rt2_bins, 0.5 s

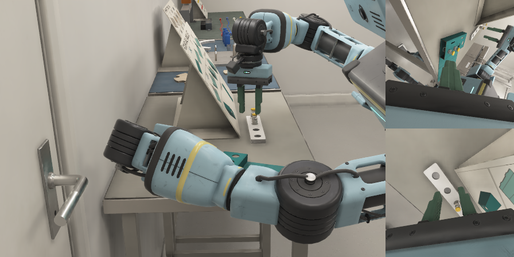R 437 -311 919, 0 1 -100, 93 -38 0, 34. L 592 61 923, -46 -72 -52, -27 -44 86, 0. Base. Camera 550 1016 1341, 3 -94 -34, -100 -2 -4

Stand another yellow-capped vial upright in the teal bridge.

0 114 80 120 128 128 128 176 128 128 128 128 128 128 255 128 128 128
